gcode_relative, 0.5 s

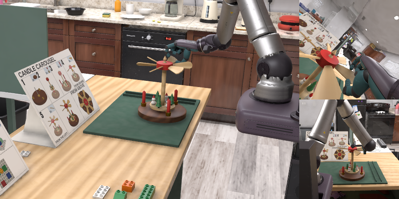R 508 -295 234, 56 -3 -83, 82 7 56, 19, tips 16 23 107, 17 69 108, 7 45 63, -10 43 56, -22 42 51. Base. Camera -16 1450 689, 31 -89 -33, -94 -35 4

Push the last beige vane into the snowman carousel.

G91 G1 X11.1 Y1.3 Z-0.5 A0.4 B0.0 C7.6 S3.7
